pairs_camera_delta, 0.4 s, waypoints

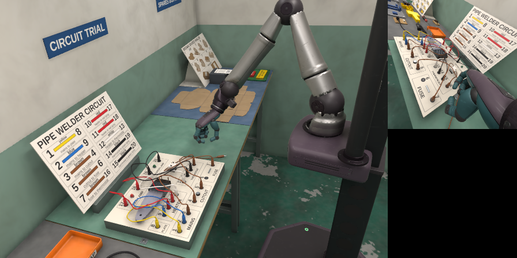R 56 57 1260, 10 95 30, -97 17 -20, 10, tips 17 29 106, 17 65 108, 6 44 75, -10 40 66, -22 39 60. Base. Camera 1591, -7 -86 -50

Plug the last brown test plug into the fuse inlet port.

position x=+19 y=+47 z=+92 rotation rx=-0.7 ry=+9.3 rz=+3.9 grip=-1 thumb thumb_x=+0 thumb_y=+0 thumb_z=+0 index index_x=+0 index_y=+0 index_z=+0 middle middle_x=+0 middle_y=+0 middle_z=+0 ring ring_x=+0 ring_y=+0 ring_z=+0 little little_x=+0 little_y=+0 little_z=+0 | base forward=+0 left=+0 turn_left=+0.0
